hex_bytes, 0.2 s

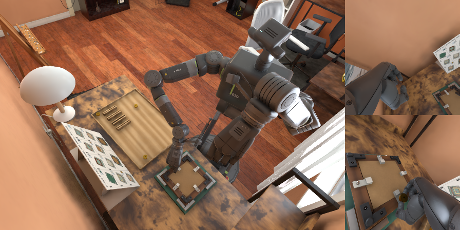R 111 1093 450, 0 100 0, -23 0 -97, 10, tips 18 29 106, 18 63 108, 7 45 65, -10 42 58, -21 41 53. L 174 524 259, 0 100 0, 75 0 66, 6, tips 17 -32 106, 18 -62 108, 6 -43 74, -10 -41 66, -22 -39 59. Base. Camera 1145, 7 81 59, 100 -8 0

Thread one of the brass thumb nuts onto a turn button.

8077F181B800800800ED6800800800800800800800800800800800800800800800800800800800800800F11800800800800800800800800800800800800800800800800800800
